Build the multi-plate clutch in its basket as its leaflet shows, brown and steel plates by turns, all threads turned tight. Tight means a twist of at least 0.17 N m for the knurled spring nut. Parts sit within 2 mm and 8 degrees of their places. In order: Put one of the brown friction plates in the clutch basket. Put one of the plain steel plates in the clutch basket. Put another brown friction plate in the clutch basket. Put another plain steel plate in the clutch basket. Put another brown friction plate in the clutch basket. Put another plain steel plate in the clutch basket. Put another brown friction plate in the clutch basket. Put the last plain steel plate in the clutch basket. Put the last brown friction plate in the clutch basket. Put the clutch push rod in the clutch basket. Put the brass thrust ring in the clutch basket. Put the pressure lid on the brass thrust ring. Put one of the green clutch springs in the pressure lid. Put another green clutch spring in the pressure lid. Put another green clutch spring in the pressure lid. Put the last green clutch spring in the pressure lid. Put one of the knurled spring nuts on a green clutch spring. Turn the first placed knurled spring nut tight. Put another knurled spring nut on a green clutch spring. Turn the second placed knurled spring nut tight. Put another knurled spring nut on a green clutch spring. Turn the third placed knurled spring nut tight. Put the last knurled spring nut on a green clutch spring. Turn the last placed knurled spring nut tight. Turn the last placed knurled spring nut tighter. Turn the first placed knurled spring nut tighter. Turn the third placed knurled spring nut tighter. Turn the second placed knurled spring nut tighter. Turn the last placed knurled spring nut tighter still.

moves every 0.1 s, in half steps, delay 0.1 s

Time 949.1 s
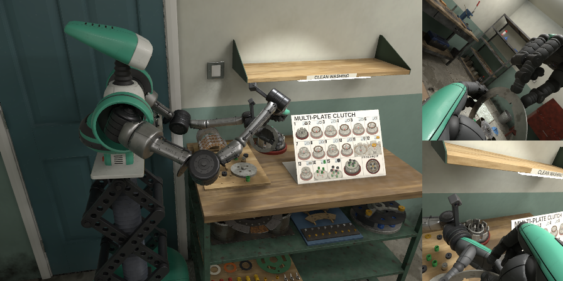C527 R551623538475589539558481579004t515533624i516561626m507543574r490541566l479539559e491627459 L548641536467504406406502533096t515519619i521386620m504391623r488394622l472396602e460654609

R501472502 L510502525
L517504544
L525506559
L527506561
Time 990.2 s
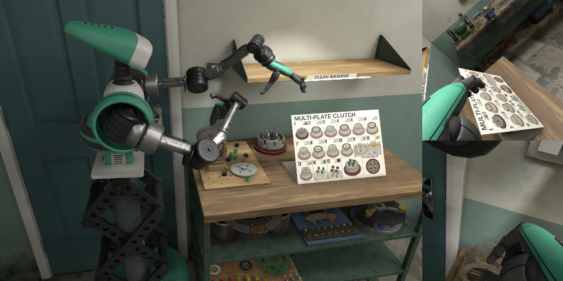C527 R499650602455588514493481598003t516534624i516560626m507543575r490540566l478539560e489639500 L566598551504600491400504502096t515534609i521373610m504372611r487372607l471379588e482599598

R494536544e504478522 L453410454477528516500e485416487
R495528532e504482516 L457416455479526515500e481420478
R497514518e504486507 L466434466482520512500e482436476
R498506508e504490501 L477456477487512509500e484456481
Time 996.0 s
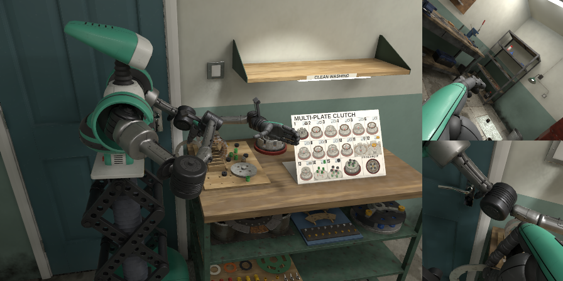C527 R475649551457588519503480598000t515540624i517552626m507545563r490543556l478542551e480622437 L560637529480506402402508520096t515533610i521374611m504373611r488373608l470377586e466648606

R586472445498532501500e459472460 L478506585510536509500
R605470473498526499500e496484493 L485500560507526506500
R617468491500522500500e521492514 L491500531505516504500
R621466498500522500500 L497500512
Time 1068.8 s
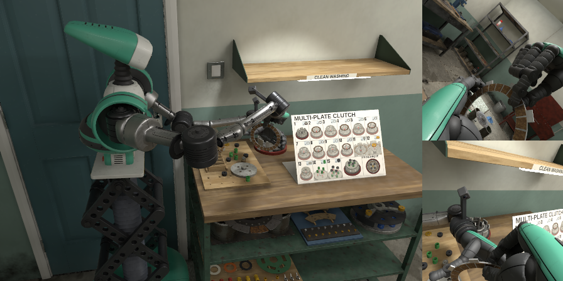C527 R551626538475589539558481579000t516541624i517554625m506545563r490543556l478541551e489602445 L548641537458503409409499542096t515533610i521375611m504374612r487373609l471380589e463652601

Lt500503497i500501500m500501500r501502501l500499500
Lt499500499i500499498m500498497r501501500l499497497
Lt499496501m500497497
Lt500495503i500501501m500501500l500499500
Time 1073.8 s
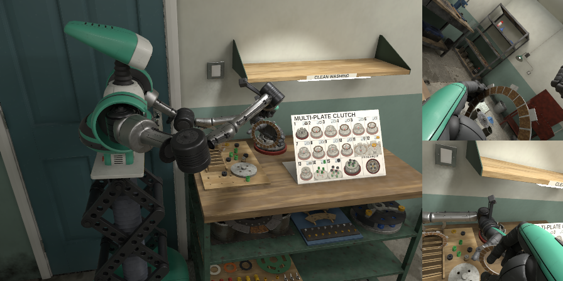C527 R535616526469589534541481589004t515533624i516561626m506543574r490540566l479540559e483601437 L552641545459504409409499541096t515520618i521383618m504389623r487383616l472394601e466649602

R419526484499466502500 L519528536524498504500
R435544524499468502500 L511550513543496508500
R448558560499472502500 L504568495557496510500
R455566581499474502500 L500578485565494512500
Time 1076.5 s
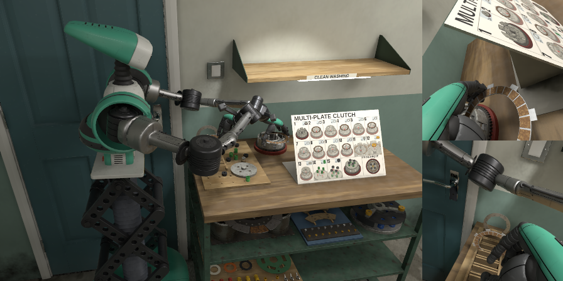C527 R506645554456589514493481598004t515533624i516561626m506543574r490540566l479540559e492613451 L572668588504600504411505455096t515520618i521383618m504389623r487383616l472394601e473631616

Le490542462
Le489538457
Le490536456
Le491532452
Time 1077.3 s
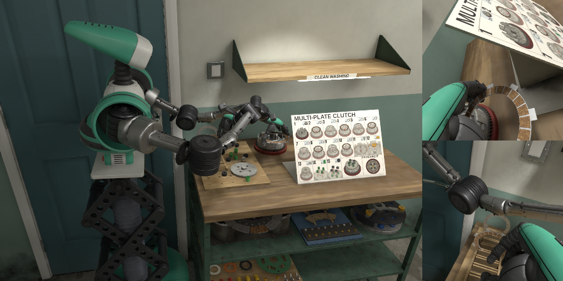C527 R506645554456589514493481598004t515533624i516561626m506543574r490540566l479540559e492613451 L572668588503600504411505455096t515520618i521383618m504389623r487383616l472394601e469645598

hold
hold
L501500513
L502500530e501496527
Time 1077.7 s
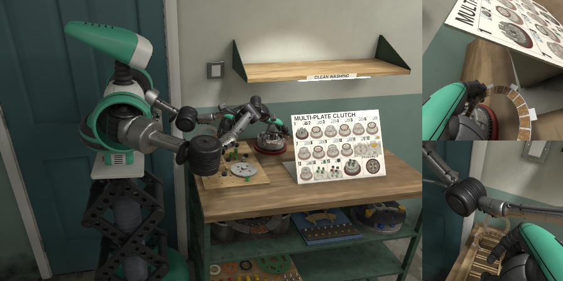C527 R506645554456589514493481598004t515533624i516561626m506543574r490540566l479540559e492613451 L572668588504600504411505455096t515520618i521383618m504389623r487383616l472394601e469646597

L504500553e500490552
L504500574e500482566
L505500587e496482565
L506500591e496484553
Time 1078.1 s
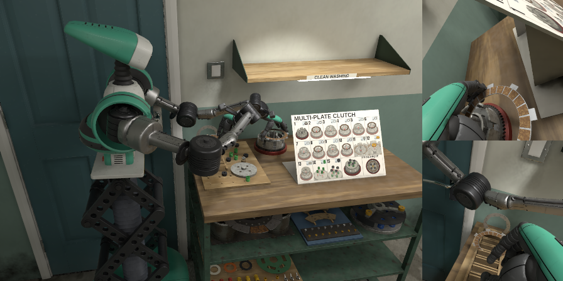C527 R506645554456589514493481598004t515533624i516561626m506543574r490540566l479540559e492613451 L573668598504600504411505455096t515520618i521383618m504389623r487383616l472394601e469644606

L508500591
L508500590500498500500
L506504585
L504508576
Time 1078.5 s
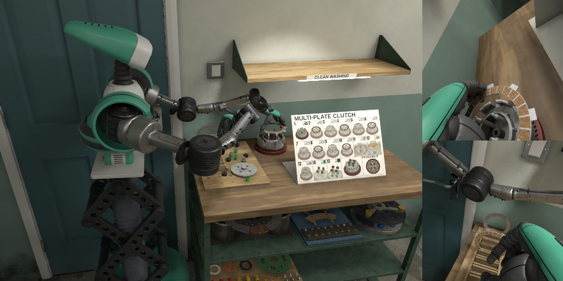C527 R506645554456589514493481598004t515533624i516561626m506543574r490540566l479540559e492613451 L574668617503600504411505455096t515520618i521383618m504389623r487383616l472394601e468640616

L504520553
L503532528
L501540511
L499542504500500500500
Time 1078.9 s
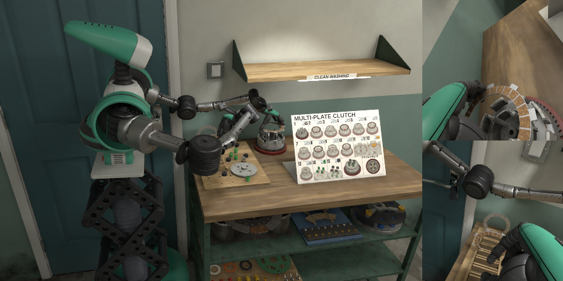C527 R506645554456589514493481598004t515533624i516561626m506543574r490540566l479540559e492613451 L575674629503600504411505454096t515520618i521383618m504389623r487383616l472394601e467639619

L498532499
L499522498
L501510498
hold
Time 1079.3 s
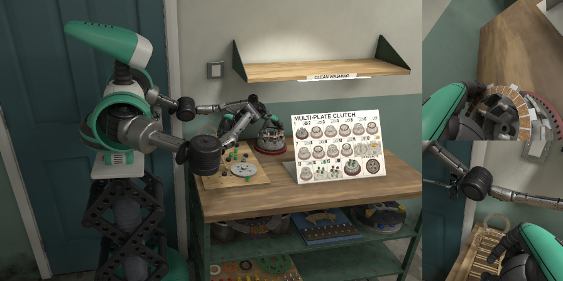C527 R506645554456589514493481598004t515533624i516561626m506543574r490540566l479540559e492613451 L575680629503600504411505454096t515520618i521383618m504389623r487383616l472394601e467641618

hold
hold
L500500500
L501502498502500501500
L501502498
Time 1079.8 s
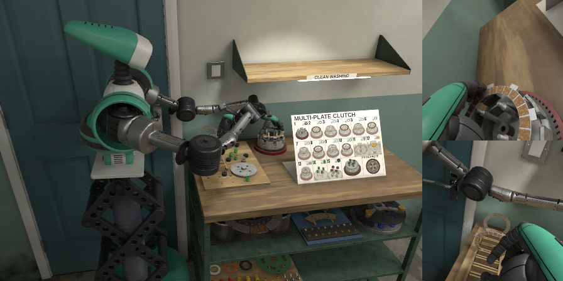C527 R506645554456589514493481598004t515533624i516561626m506543574r490540566l479540559e492613451 L575680629503600504411505454096t515520618i521383618m504389623r487383616l472394601e467641618

hold
hold
L500502500499500502500t498498501i499502501m500501500r501502501
Lt499500500i500500501m500500501r500500501
L500502500t500501499i500499499m500499499r500499499l500499499
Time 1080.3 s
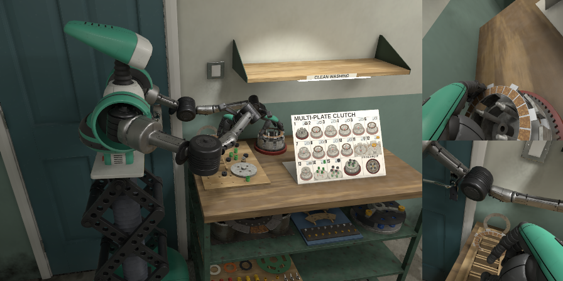C527 R506645554456589514493481598004t515533624i516561626m506543574r490540566l479540559e492613451 L575681629502600504411504455096t515521618i521383618m504389623r487383616l472394601e467641617

L499504502t501502499i500499499m500498499r500499499l500498499
L499504502t500502499i500499498m500498498r500498498l500497498
Lt500503499i500497498m500497498r500497498l500497498
L500502500t500508495i500493494m500491493r500492493l499490491
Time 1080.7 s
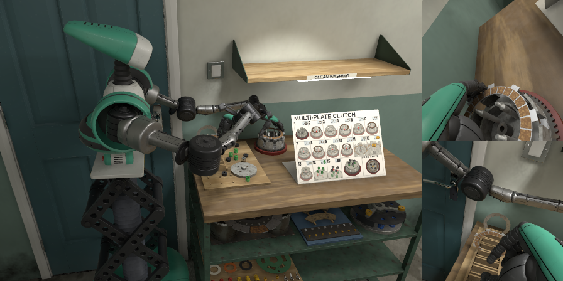C527 R506645554456589514493481598004t515533624i516561626m506543574r490540566l479540559e492613451 L575681629502600504411504455096t516523617i521381616m504387621r487381614l472391599e467641617

Lt501510492m500488491r500494495
Lt498505495i500497497m500491493l499492493
Lt499501499m500496498
Lm500499500r501500500l499496496
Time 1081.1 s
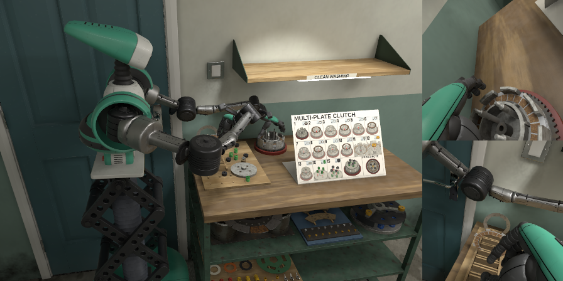C527 R506645554456589514493481598004t515533624i516561626m506543574r490540566l479540559e492613451 L575681629502600504411504455096t515533610i521375611m504376613r487374609l472384593e467641617

Ll499497497
Rt500501500i500499500 L500498500t500502497i500498498m500497498r500498498l499496495
L500488500
L500474500r500498498
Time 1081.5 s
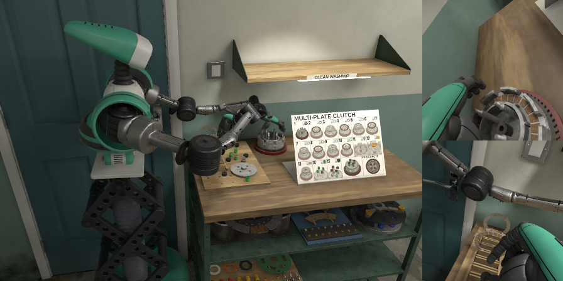C527 R506645554456589514493481598004t515533624i516561626m506543574r490540566l479540559e492613451 L576681629502600504411504455096t515533611i522375611m504374612r488374608l470379588e467641617

L499452496502498499500
L499436487504496493500
L500428463511490482500
L499428437516482473500
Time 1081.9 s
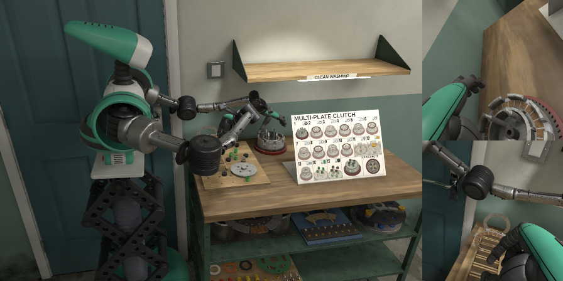C527 R506645554456589514493481598003t515534624i516560626m506543574r490540566l479540559e492613451 L576672628504600506412506453096t515534608i522373609m504372611r488372606l471379588e468640618

L498428410523476463500
L497428399526472459500e503514468
L496428393525478463500e515500463
L495426397522486473500e523486454
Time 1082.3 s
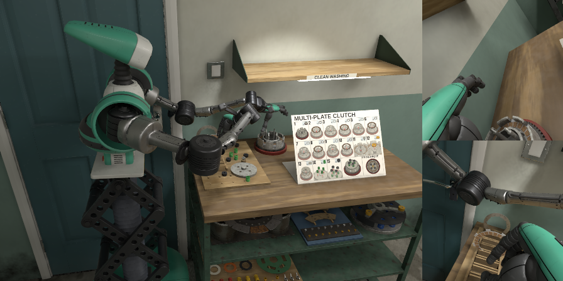C527 R506645554456589514493481598003t515534624i516560626m506543574r490540566l479540559e492613451 L576657612525594523425534443096t515534608i522373609m504372611r488372606l471379588e466644613

L490424400514500494500
L487418405509512511500
L483416410508518523500
L483416410507522527500e537438456
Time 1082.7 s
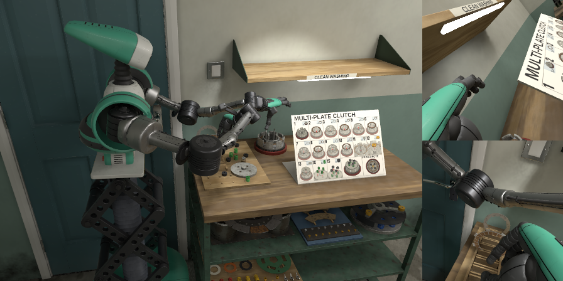C527 R506645554456589514493481598003t515534624i516560626m506543574r490540566l479540559e492613451 L574641592532588534429546447096t515534608i522373609m504372611r488372606l471379588e472640604

L483416410505524528500e540416469
R499500504 L483416410505524528500e537398479
R497500520 L482414414503526528500e532386482
R492502543 L479412419494528528500e521384483
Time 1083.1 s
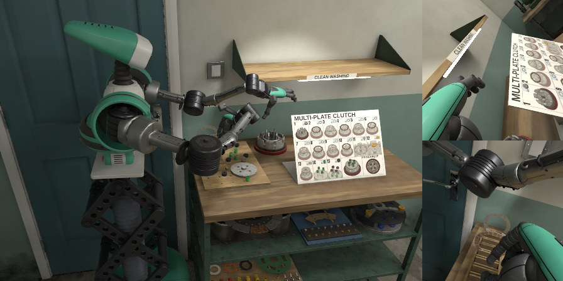C527 R506645554456589514493481598003t515534624i516560626m506543574r490540566l479540559e492613452 L571624573520592534414533461096t515534608i522373609m504372611r488372606l471379588e479623597

R487502575 L474406430480534526500e511388499
R482504603 L469402440468540524500e501400513
R479504619 L465400447459542522500e495410519
R480504625 L464398449452544522500e489418516
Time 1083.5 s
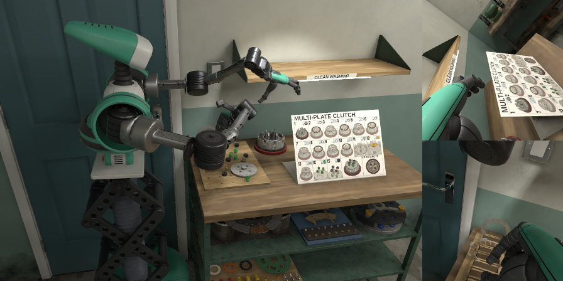C527 R504646568456589514493481598003t515534624i516560626m506543574r490540566l479540559e496613463 L565605557509597521403513482096t515534608i522373609m504372611r488372606l471379588e482600596

R480504625 L465398447450546523500e484418504
R480506623 L467404447452544522500e484420489
R480506623 L473418455460536518500e479434486
R479508619 L482440468470526512500e483448481
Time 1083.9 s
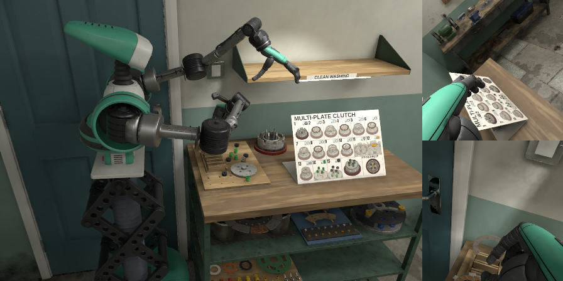C527 R501647591455588513493482598003t515534624i516560626m506543574r490540566l479540559e499613485 L558587546496600492400496509096t515534608i522373609m504372611r488372606l470379588e479583596

R482512611 L490466483481514507500e489468487
R483522597 L498486493e493486496
R486532579
R489538561
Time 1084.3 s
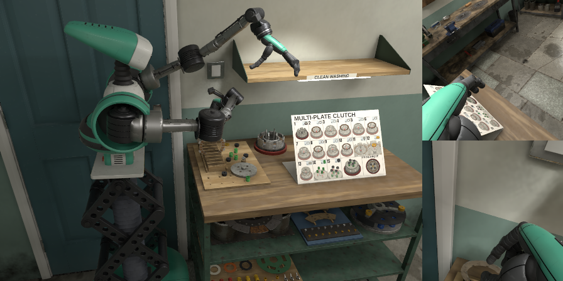C527 R497649614455588513493482598003t515534624i516560626m506543574r490540566l479540559e495613508 L553576540485596476404492526096t515534608i522373609m504372611r488372606l470379588e476575593

R494532544
R496520528
R498510514
hold
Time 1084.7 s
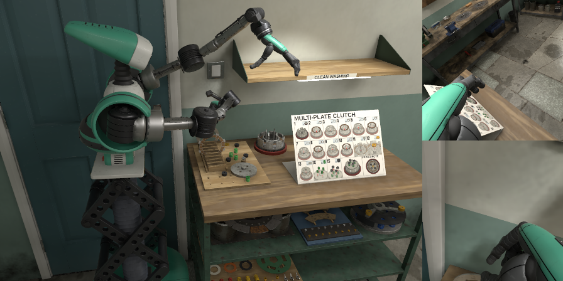C527 R495657627455588514493481598003t515534624i516560626m506543574r490540566l479540559e489617520 L554576540485596475404492526096t515534608i522373609m504372611r488372606l470378588e476575593

hold
hold
hold
R500510500
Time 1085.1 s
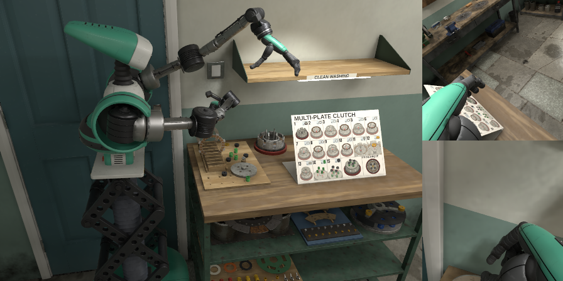C527 R495657627456589514493481598003t515534624i516560626m506543574r490540566l479540559e489617520 L554576540485596475404492525096t515534608i522373609m504372611r488372606l470378587e476575593

R501524502
R499534502
R500536500
R500530500
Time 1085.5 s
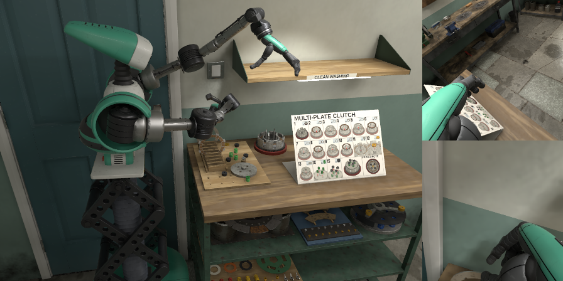C527 R495662628456588514493481598003t515534624i516560626m506543574r490540566l479540559e488619521 L554576540485596475404492525096t515534608i522373609m504372611r488372606l470378587e476575593

R500522500
R498510499
R498504499
hold
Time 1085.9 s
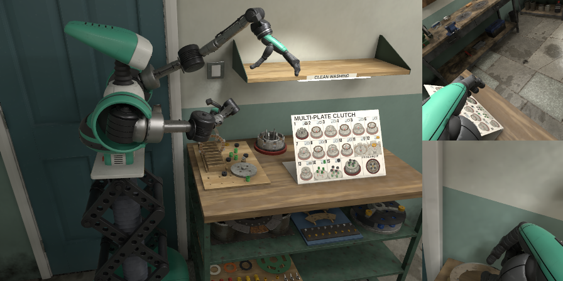C527 R495666628456589514493481598003t515534624i516560626m506543574r490540566l479540559e487622522 L554576540485596475404492525096t515534608i522373609m504372611r488372606l470378587e476575593

hold
Rt500503500i500497500
Rt500505500i500495500
Rt500505500i500494500
Rt500505500i501494500
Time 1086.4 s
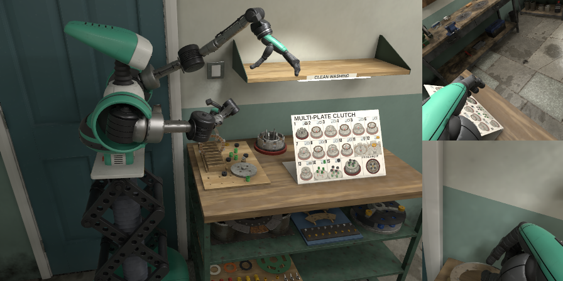C527 R495667628456589514493481598000t515536625i516558626m506543574r490540566l479540559e487622522 L554576540485596475404492525096t515534608i522373609m504372611r488372606l470378587e476575593

Rt500505500i501495500
Rt500502499
Rt500506497i501493497m500500499r500500499
Rt501510496i502489496m500500497r500500497l500500497
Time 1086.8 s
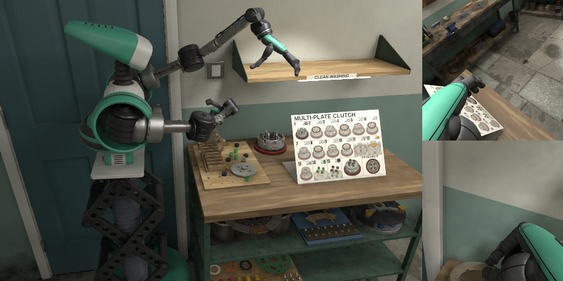C527 R495667628456589514493481598000t515539625i517554626m506543574r490540566l479540559e487622522 L554576540485596475404492525096t515534608i522373609m504372611r488372606l470378587e476575593

Rt501512495i502488495
R500496500t501512496m500500497r500500497 Li500499499m500501500r500501501l500500499
R500488500m500500497r500500497l501501498 Lt500498502i499501501m500502501
R498478499m500500497l501501498e507482496 Lt500499501m500501500
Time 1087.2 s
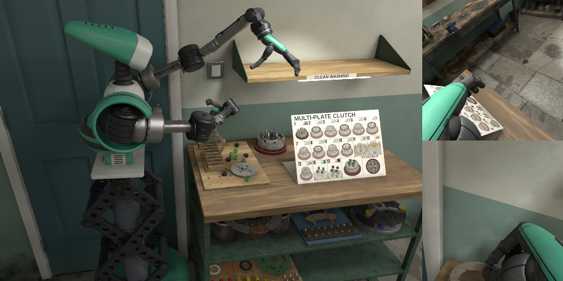C527 R495667628456589514493481598000t515540624i517552625m506543571r490540563l479540556e487622522 L554576540485596475404492525096t515534608i522373609m504372611r488372607l470378588e476575593

R495466495m500500497r500500497l500501498 Lt500498501i500501500m500501500
R491454487 Lt501500500i500500501
R476456466m500500497r500501497l500500498
R457464446 L499502498498500499500t500501500m500499500
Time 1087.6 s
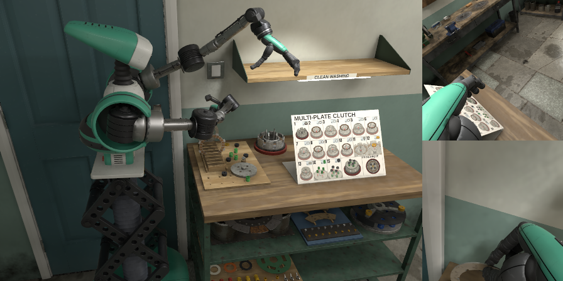C527 R494660627456589514493481598000t515540624i517552625m506544567r490540559l479541554e490618519 L554576540485596475404492525096t515532609i521373610m504374611r488373607l471380589e476575593

R438478431t502511496m500500497l500501498 L501516488488496499500e507518533
R426486430r499501499 L504534476476492497500e514542554
R417492431e524474422 L510562463460486495500e518584578
R417494433m500501499r500501499l500500499e517470430 L511584451444480491500
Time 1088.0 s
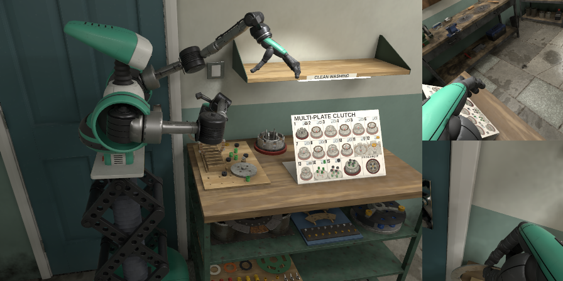C527 R482655614456589514494481598000t515540624i517552625m506544564r490541557l478542552e497614501 L554579537487594467403495523096t515533610i521373611m504373611r488373607l471380589e478579599

R431494427e512472428 L512598443434478490500
R449492415e506478419 L508602440432480491500
R476492398e500486404 L506606450431486493500e482654534
R500492388e492494394 L505608466433496494500
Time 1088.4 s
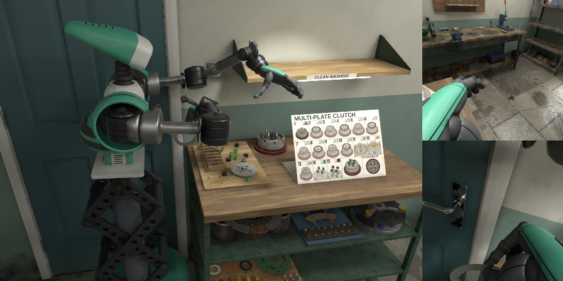C527 R468653599456589514494481598000t515540624i517552625m506545563r490542556l478542551e500608485 L558598525501571430401509508096t515533610i521373611m504373611r488373607l471380589e479605614

R515492392 L503604497440508494500
R519492402t503512496r499501499 L500598521446518493500
R518494405 L502594538452522495500
R519492402498500499500e461502402 L504592547455524498500
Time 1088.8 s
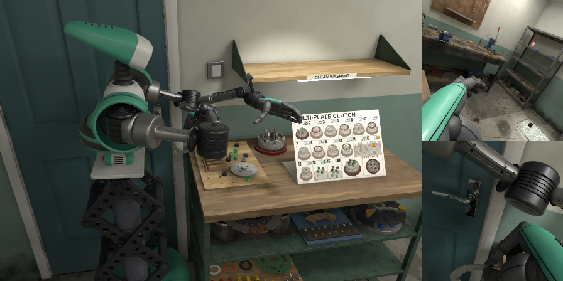C527 R469652579456589515494481598000t515540624i517552625m506545563r490542556l478542551e497608463 L558616520501539408401515506096t515533610i521373611m504373611r488373607l471380589e471633618

R523490396498504499500e450494397 L501588550460528501500
R529488390499516502500e431492390 L493572564474536511500
R538484386499526502500 L486548579490544522500
R554480401498532499500 L485526583504542524500
